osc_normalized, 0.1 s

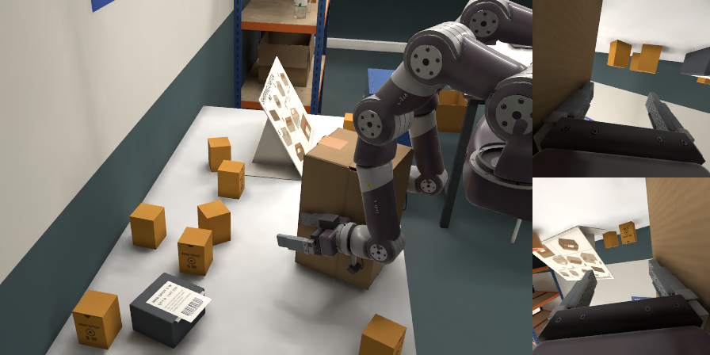R 468 -149 908, 97 5 -24, -4 100 3, 92. L 466 146 906, 97 -4 -25, 4 100 0, 92. Base. Camera 6 1034 1630, 45 -74 -51, -85 -53 3

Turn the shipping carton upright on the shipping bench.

[0.003, 0.002, 0.031, -0.003, 0.072, -0.004, -1.00, 0.001, -0.001, 0.033, -0.003, 0.072, 0.001, -1.00, 0.000, 0.000, 0.000]
